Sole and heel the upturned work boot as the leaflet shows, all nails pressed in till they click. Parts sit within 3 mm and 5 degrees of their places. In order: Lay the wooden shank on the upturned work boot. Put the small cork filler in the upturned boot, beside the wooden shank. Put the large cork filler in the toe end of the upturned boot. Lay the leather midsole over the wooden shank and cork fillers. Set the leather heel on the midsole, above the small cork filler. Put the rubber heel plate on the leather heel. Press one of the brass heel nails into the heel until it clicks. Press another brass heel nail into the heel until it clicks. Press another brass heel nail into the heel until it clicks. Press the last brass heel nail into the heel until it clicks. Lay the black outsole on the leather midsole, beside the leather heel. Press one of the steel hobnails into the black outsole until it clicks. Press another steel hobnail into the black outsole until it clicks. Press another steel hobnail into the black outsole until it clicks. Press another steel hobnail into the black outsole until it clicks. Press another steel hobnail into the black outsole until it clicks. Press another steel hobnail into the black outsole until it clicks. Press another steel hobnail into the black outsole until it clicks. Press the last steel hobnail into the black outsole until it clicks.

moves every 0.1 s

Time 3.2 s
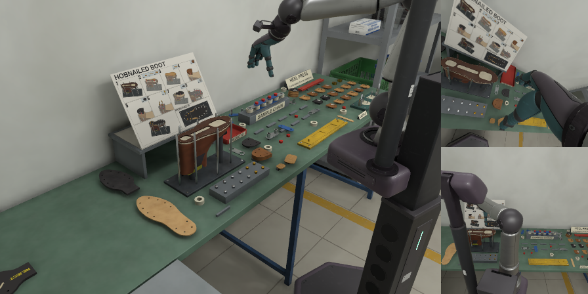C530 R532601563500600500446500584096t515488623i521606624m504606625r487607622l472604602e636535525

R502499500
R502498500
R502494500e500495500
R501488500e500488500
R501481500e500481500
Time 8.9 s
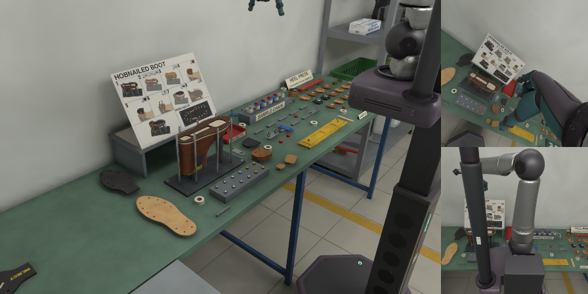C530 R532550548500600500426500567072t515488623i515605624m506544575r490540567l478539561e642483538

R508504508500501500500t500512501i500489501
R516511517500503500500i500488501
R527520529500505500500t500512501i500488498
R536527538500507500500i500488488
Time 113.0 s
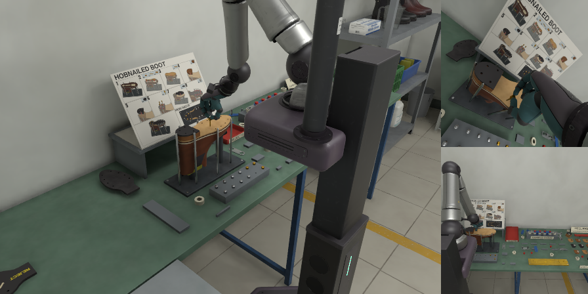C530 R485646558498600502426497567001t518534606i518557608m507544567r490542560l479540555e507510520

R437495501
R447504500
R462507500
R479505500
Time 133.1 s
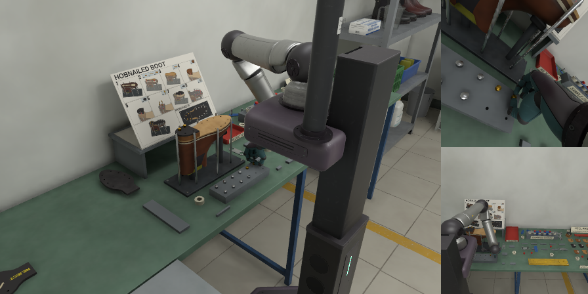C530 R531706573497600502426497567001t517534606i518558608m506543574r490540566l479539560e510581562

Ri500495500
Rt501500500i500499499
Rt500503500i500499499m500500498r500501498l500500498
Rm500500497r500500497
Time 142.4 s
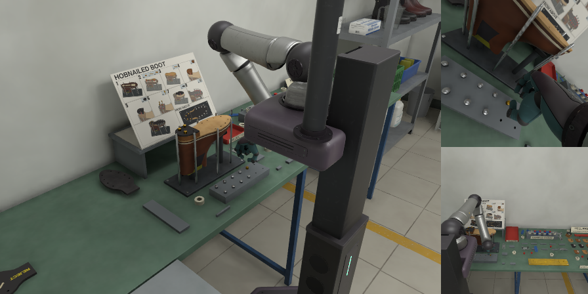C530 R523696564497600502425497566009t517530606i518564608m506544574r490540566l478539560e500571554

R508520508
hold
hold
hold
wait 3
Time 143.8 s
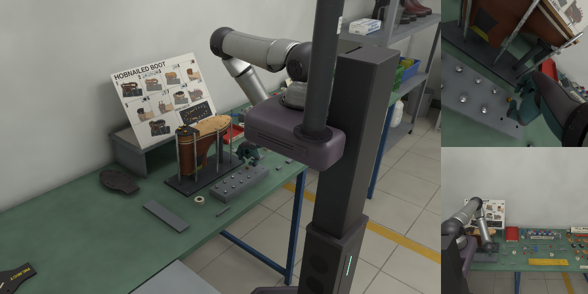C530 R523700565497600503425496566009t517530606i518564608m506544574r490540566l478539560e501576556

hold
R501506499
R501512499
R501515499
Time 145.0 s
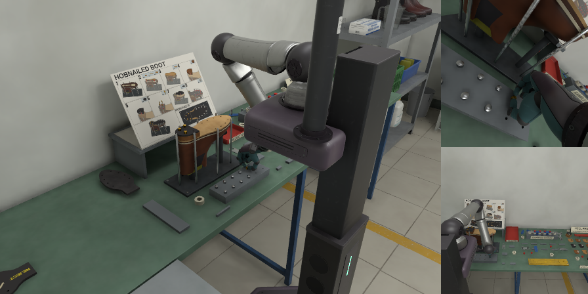C530 R524705565497600502425496567002t518533606i519556607m506544573r490540566l479539559e502581556

R501500500t500504499l501500497
Rt500502499m500500497r500500497
R500498500t500501499i500497499m500500497r500500497l500500498
R500488500m500500497l500501498
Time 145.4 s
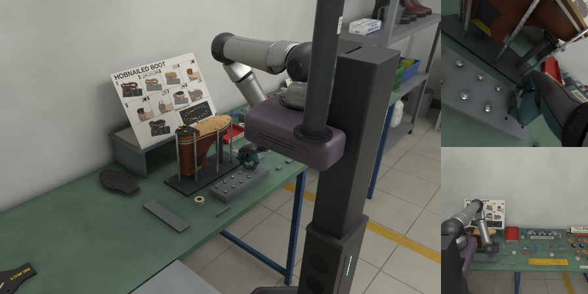C530 R524705565497600503425496567002t518534606i518557608m506544569r490540562l479539556e502581556

R501474500r500501498
R501457500
R500444499e493448492
R497437496e491440486
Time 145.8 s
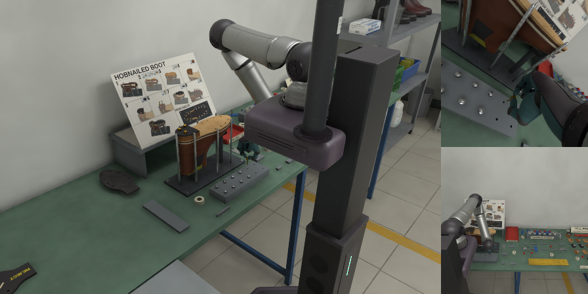C530 R523691565498600503425496567002t518534606i518557608m506544568r490541561l479540555e501570555

R493435493500499500500
R485437486500498500500
R478441481499497500500i501497498
R473443477499496500500t500502499i501496498r500501499
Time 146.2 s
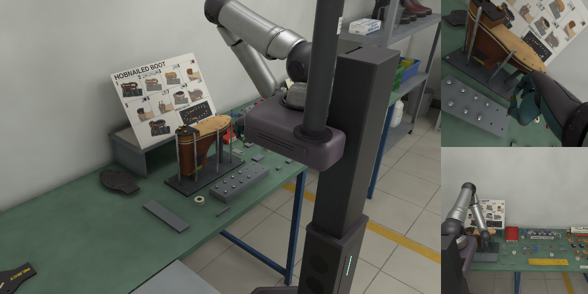C530 R518670561498600502424497565002t518534606i519557608m506544568r490541561l479540555e498548547

R471444476500495500500t500501499i501497498m500500499l500501499
R471445476500495500500e502431446
R469447477500495501500e508432442
R462452479500496501500m500500501l500499501
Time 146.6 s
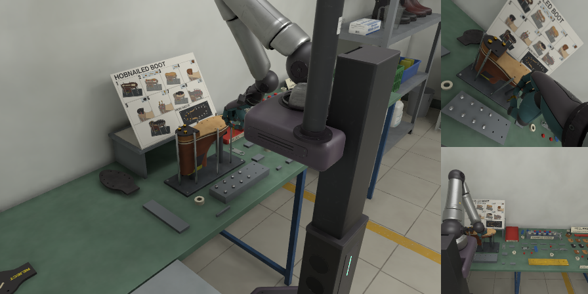C530 R508652553497600503420496560002t518534606i519556608m506544567r490542560l479541554e498525530

R455459483500496500500r500500501
R446472488500496500500
R440485494499495500500
R437498499499495500500
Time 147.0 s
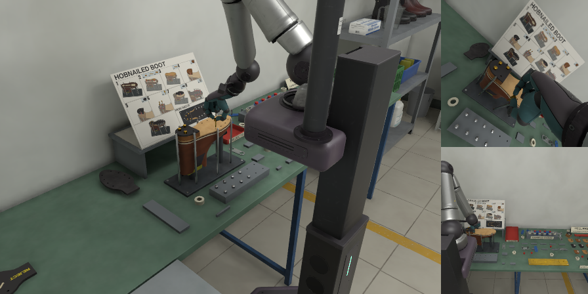C530 R490644549497600502418497556002t518534606i519556608m506544568r490542561l478540555e503510513

R439505503500496500500
R451508504500497500500
R465506503500498501500
R481503501500498501500
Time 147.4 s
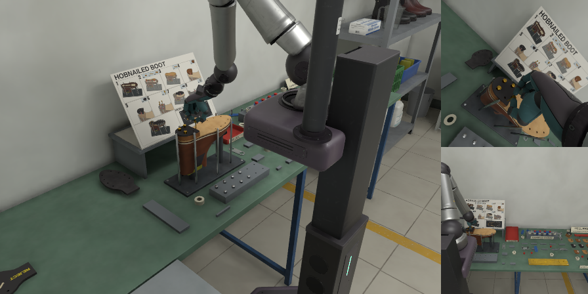C530 R474646549498600502416497553002t518534606i519556608m506544568r490542561l478540555e500512509

hold
R499500500
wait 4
R502499501
hold
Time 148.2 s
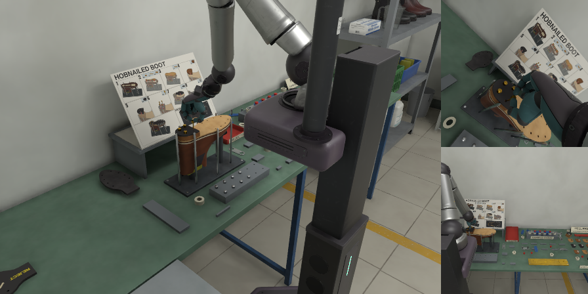C530 R472646550497600502415497553002t518534606i519556608m506544568r490542561l478540555e499512509

R502499501
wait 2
R502502500
R501504500
R501505500
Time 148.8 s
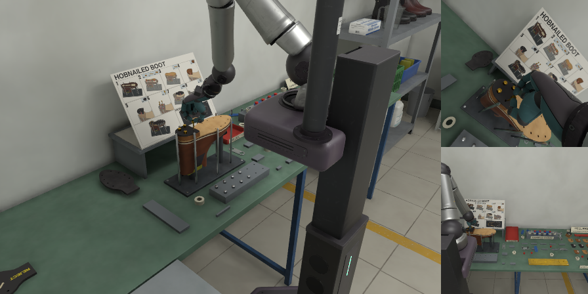C530 R473647550497600502415497553002t518534606i519556608m506544568r490542561l478540555e498513510

R501506500
R502507499
R502509499
R501509499e489511498
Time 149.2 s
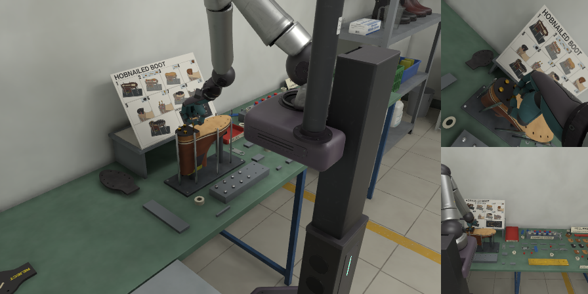C530 R472649550497600502415497553002t518534606i519556608m506544568r490542561l478540555e496515510

R501508500e490510498
R502506500e493507498
Re496504500
hold
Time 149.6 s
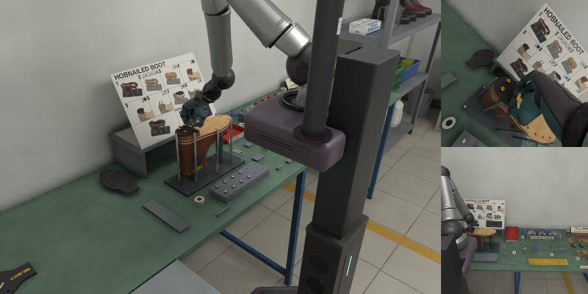C530 R472651550497600502415496553002t518534605i519557607m506544568r490542561l478540555e494517510

Rr500500499
Ri500496498m500500499l501501499
R502501499t500502500m500500498r499500498
Rt501508497i502490495m500500499r499500499
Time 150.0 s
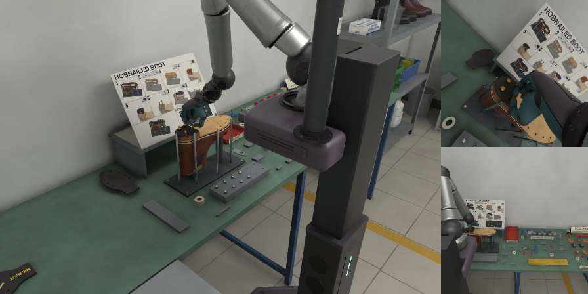C530 R472651550497600502415496553002t518534606i519557607m506544567r490542560l479541554e494518510

Rt502517492i504482489
R502503499t503524485i505477482m500500499r500501499l500500499
R502504499i505477481m500500498r500501498l500500498
R502507499t504525484i506476481m500500497r500501498
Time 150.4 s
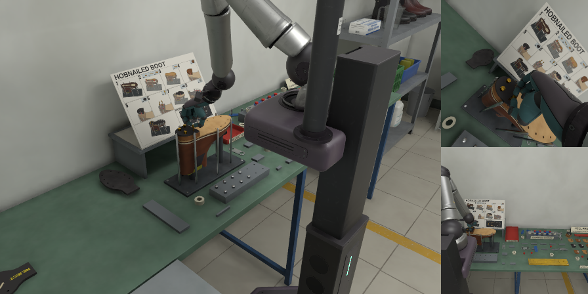C530 R472652549497600502415497553001t517534606i519556608m506544566r490542558l478541553e494518510

R502507499t504525483m500501498r500501498l500501498
R502508499m500501498
R503509499
R503512499
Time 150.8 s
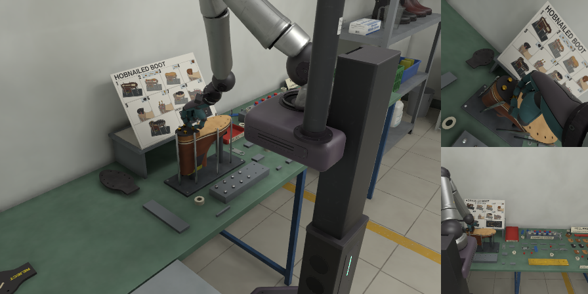C530 R472653549496600502415496553001t516534606i518557608m506545563r490543556l478542551e493519510

R503514499
R503514499
hold
hold
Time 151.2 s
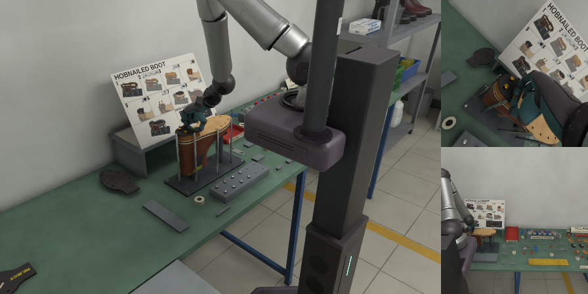C530 R472655549496600502415496553001t516534606i518557608m506545563r490543556l478542551e491522511

hold
R503504500
R502501500t503520488i504481487
R502499500t501507497i501493497
R502496500t500499500i500501500
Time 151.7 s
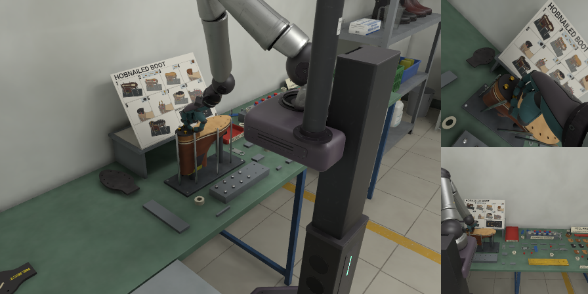C530 R472655549497600502415497553002t516534607i518556608m506545563r490543556l478542551e491521511

R502488500t500496501i500503500
R502479500t500494501i499505500
R502474500t500496500i499507500m500499505r500499502l501498502
R502477500t501499499m500498507r500497504l500499503
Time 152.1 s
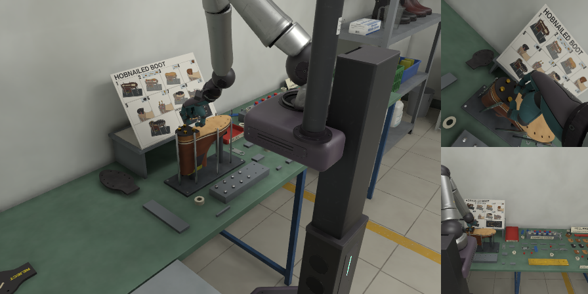C530 R473649549497600502415496553009t516529607i518563608m506544566r490542558l478541552e495516509

R501484500m500498508r500499505l501498506
Rm500500506r500499503
Rr500500502l500500503
Rm500501502r500500502l500500502
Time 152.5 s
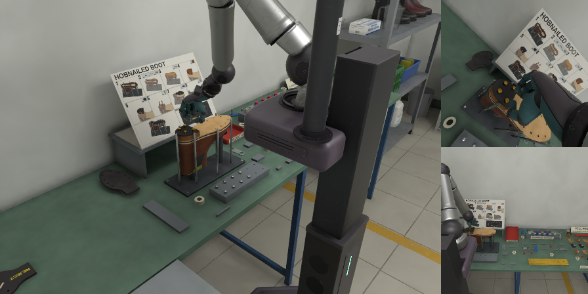C530 R472646549497600502415497553009t517530606i518565608m507544573r490541562l478540558e499512509

Rr500500502
Rm500500501r500500502
Rt500500501i500501502m500500502l500500501
Rt501493509i499509511m499500512r500500504l500500502
Rt501479517i500524517m498509532r499501527l501497514
Rt500469516i502532513m498538546r496526552l500509538
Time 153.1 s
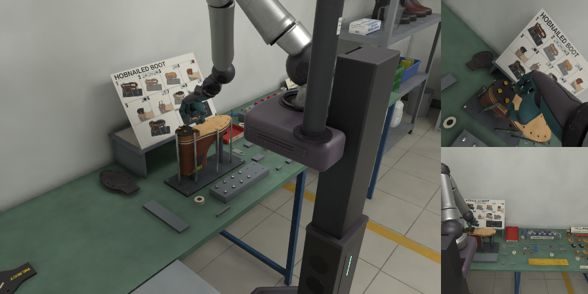C530 R472646549497600502415497553025t518521617i516577621m506544590r490539573l479538564e499512509

Rt498468507i504526504m498559536r497557550l494541546
Rt497480500i504512499m500550516r499557527l492564526
Rt498490498i502507498m500525501l493552503
Ri501504499m500509499r501517498l499524494
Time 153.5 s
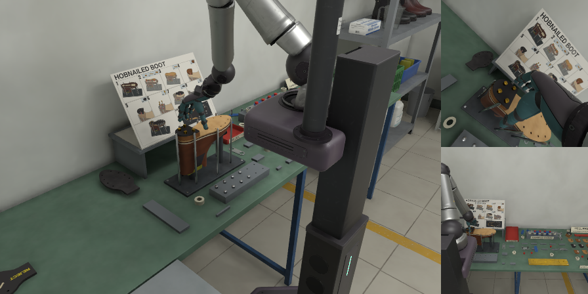C530 R472646549497600502415497553096t516489623i521603625m504603626r488598624l471596606e499512509

Rl500508496
R498500494501497500500t500504501i500494502m500499500r500501499l501500500
R491500484502492500500t500515503i500488503m500494500
R483500472503486500500t500508502i500495501m500496500
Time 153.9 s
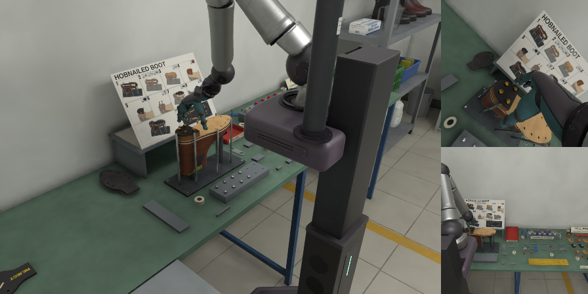C530 R471646548497600502413496550092t515494625i521599626m504603625r488603622l472601604e498512507

R476499463504482500500t500498500i500502499
R472499463504480500500
R471499469503481500500e494502483
R472500478503483500500i500501500
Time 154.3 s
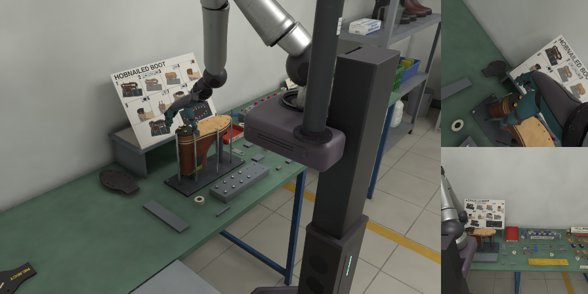C530 R463646536496600506405495531093t515493624i521601625m504601625r488602622l472601604e496513501

R475501486502486500500
R474508491502486500500
R470518494503483501500
R466528496504480501500
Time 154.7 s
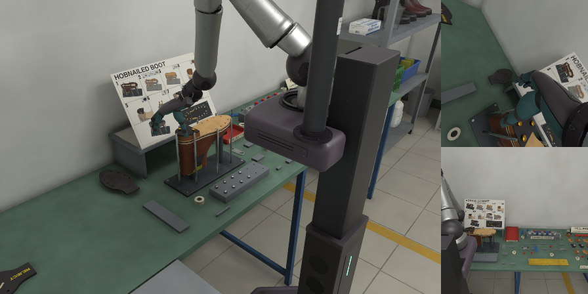C530 R453648532495600508401494513094t515492624i521601625m504601625r488602622l472601604e493516500

R465535497504478501500
R466538497504477500500
R467539498504477500500
R467540498505477500500
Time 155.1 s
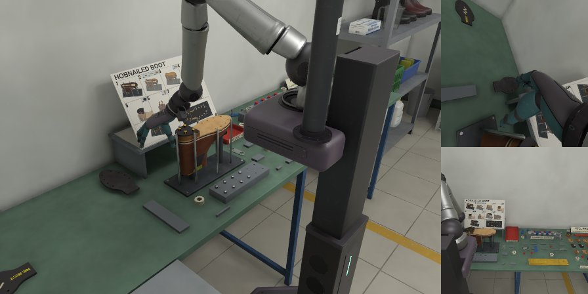C530 R441661531493599511401494487094t515492624i521601625m504601625r488602622l472601604e485528505

R467540498505477501500e478545510
R467540498505477501500e480547509
R467540497504477501500e482548509
R467540498504477500500e485548510
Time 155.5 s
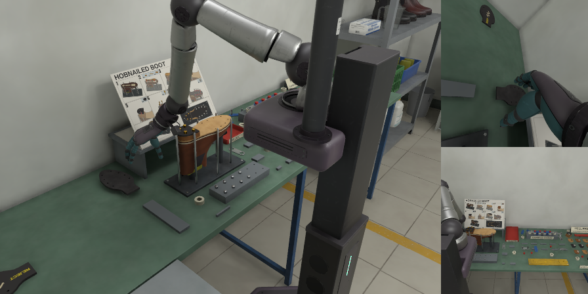C530 R429674530489598514408495461094t515492624i521601625m504601625r488602622l472601604e478543508

R467540498504477500500e486551507
R467540499504477500500
R467539499505477501500
R470535498504479501500
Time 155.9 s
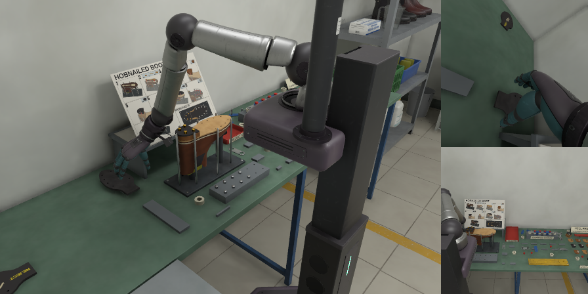C530 R417688529485598516422498438094t515492624i521601625m504601625r488602622l472601604e473560510

R476529498504482501500
R484520499502488501500
hold
hold
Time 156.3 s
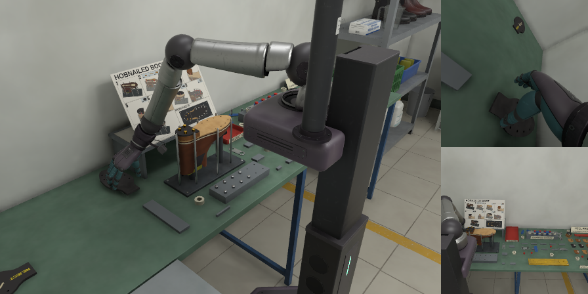C530 R410696529482597516433500426094t515492624i521601625m504601625r488602622l472601604e472573510

R501500500500499500500
hold
hold
hold
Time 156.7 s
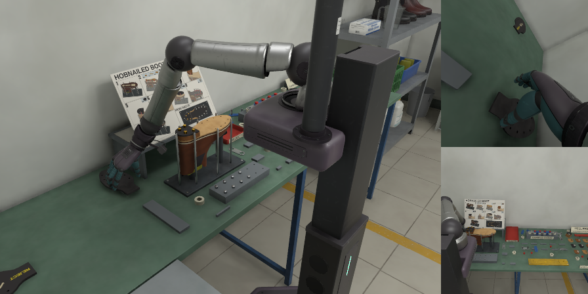C530 R410697529482597516434500425094t515492624i521601625m504601625r488602622l472601604e472573510

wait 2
R502510501
R502522501500501501500
R502530500
R500529499500503500500t500506500i500494500m500494500r500496499l500496502
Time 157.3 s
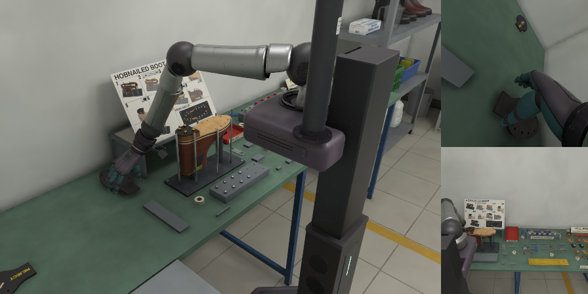C530 R410702529482597516433500426094t515492624i521601625m504601625r488602622l472601604e473579511

R496519497498508498500t500512500i500488500m500488500r500489499l500491504
R492510495495514495500t500511500i500489500m500488500r500489500l500490504
R489502493492517493500t500502501i500501500m500501500r499496500l500497501
R489500494490518492500t500516501i500497501m500501500
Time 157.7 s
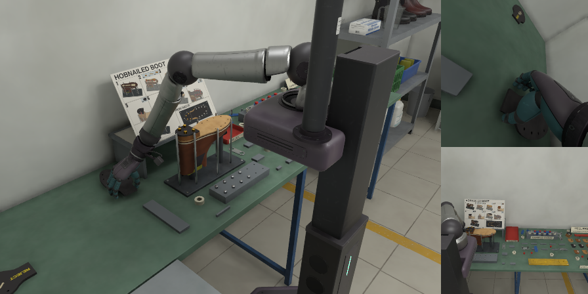C530 R408708528489598513424500434075t515501625i521591626m504591625r488591622l472591608e473584510

R489499496489518493500t502534499i499487501m500496500r500501500
R490499497488517493500t503547492i499478500m500489499
R490498498488516494500t502535492i500483499
R492499498488515494500t499482498i501500498m500499500r500496500l500497501
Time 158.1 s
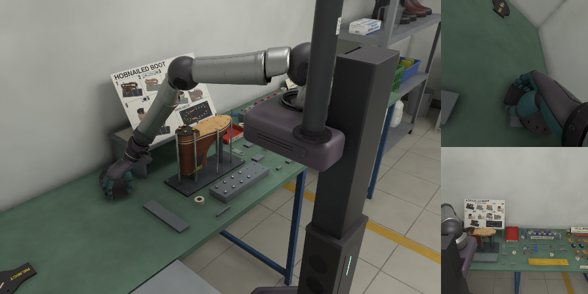C530 R405708526499600502413500451050t515523626i521587627m504588625r488593622l472593607e473588509

R495499500491511496500t499478498r500495500
R498499500t500477497i500501498r500494500
Rt500492499i500502500m500501500l501498501
Rt500502500
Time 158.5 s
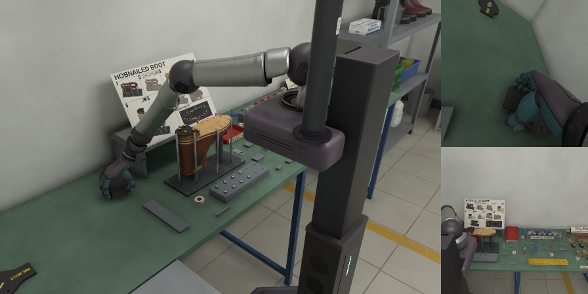C530 R403708525503600494409500459072t515500623i521587625m504587625r488587621l472590609e474590510

Rt500506501r499498500l501500500
Rr499499500
Rr500501500l500501500
hold
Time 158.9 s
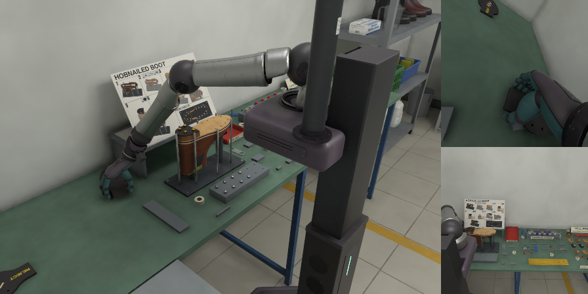C530 R403708525503600494409500459067t515506624i521588625m504588625r487587621l473591609e474590510

Rr500502500
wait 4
R501498500
hold
hold
R503499502500496500500
R504499503500492500500t500506500i500494500m500495500r500495500l499496500
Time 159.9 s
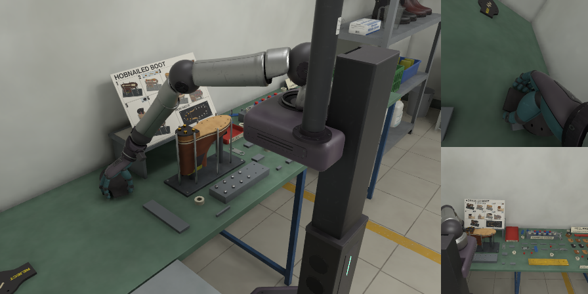C530 R403708525503600494409500458067t515506624i521588625m504588625r487588621l473590609e474590510

R504499503500492500500l499496500
R503499502t500505500i500494500m500495500r500495500l500498500
Rt500499500i500495500m500495500r500501500l500502499
Rt500499500i500495500m500495500r500501500l499503498
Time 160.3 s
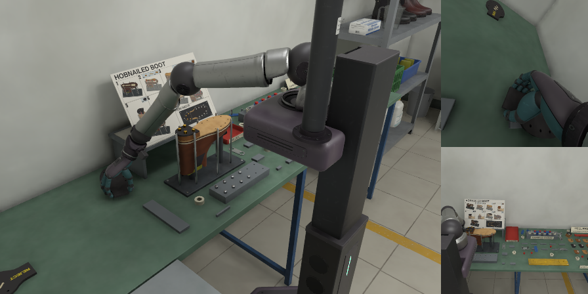C530 R404708526503600494412500452056t515510624i521580625m504581625r487585622l474582611e474592511

Ri500495500m500495500l499503498
Ri500495500m500495500l499508498
Rt501511500m500499500r500499500
Rt502531495i499488498m500495498r500496500l499505499
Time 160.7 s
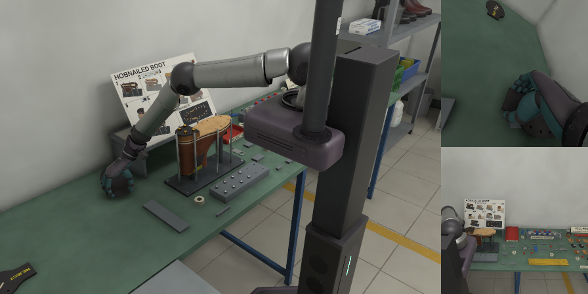C530 R404708526503600494412500452053t515509624i521576625m504577625r487585622l473588610e474592511

Rt504547487i499479495m500490497r501494500
R501497500t504549484i499474493m500486496r501493500l500499500
R501489500t504548483i499471492m500483496r500493499l500499500
R503478498i499470492m501482496r500493499l500498500
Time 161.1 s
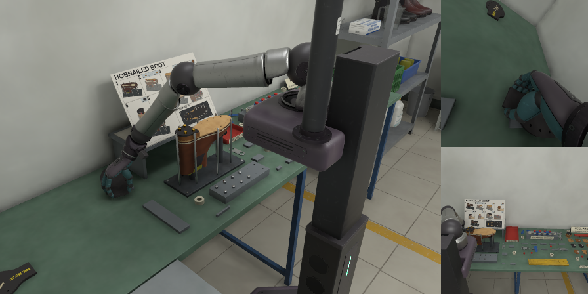C530 R404707526503600494412500452048t515515624i521577625m504578625r488583622l472588609e474591511

R507467494l500498501
R513459488m501483495l500498500
R521452482
R527447476
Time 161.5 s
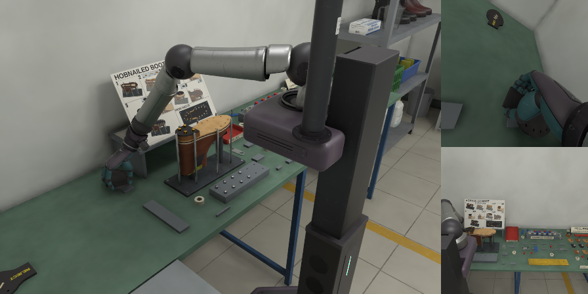C530 R407695523503600494412500452048t516515624i520577625m504578626r488579621l472585610e472576508

R530444473t503548482r500495500l500499500
R531442472
R530441473
R528440475
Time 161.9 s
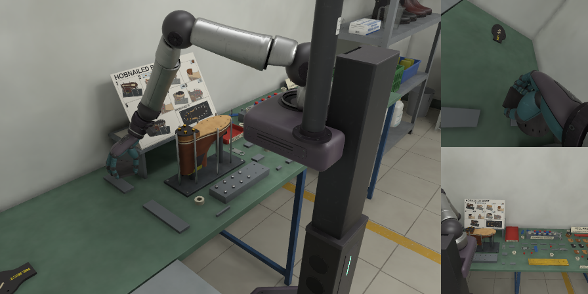C530 R417677515503600494412499452048t516515624i520577625m504578626r488578621l472584610e473552501

R524439480501505499500
R518439485501510499500
R512448491502513499500
R507458495501512500500
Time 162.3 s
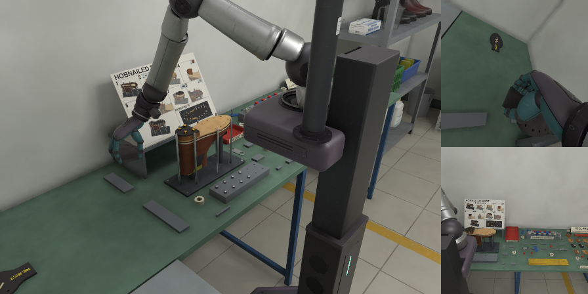C530 R423657509503600495408500460048t516515624i520577625m504578626r488578621l472584610e481532494

R506464500502512500500
R507463506502514500500
R518462516502517500500t502548482l500499500
R530465527502520500500
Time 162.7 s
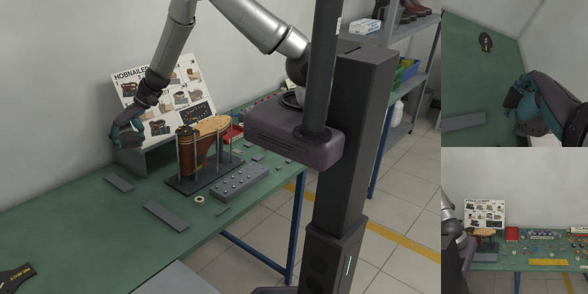C530 R425646510502600496403501475048t516515624i520577625m504578626r488578621l472584610e488521491

R541476537503522499500
R546487544503524499500
R548496545503524499500e511489502
R549499546503524499500e507493501
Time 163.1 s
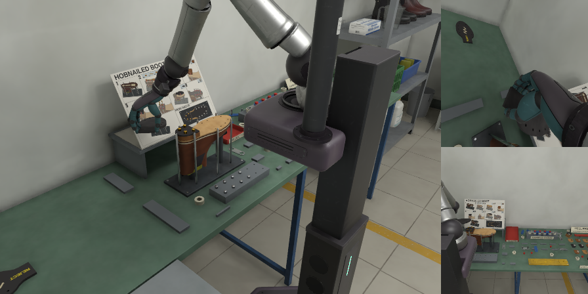C530 R438640524502600498400502501048t515515624i520577625m504578626r487579621l472583610e495513492

R550499546504523499500e504496500
R550499546504523499500e503498502
R550499546504523500500e501500504
R550499546503524500500e499502505
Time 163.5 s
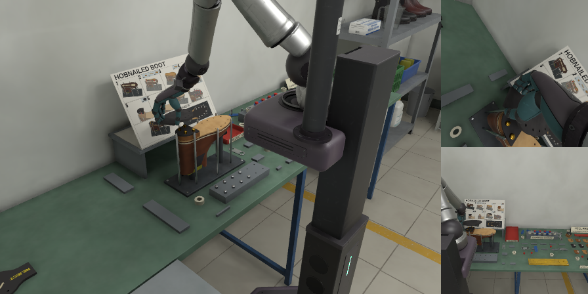C530 R454640540502600501404502528048t515515624i520577625m504578626r487579621l472583610e496512493

R549499546503524500500
R548501545503524499500
R543510540504522499500
R536520533503520499500
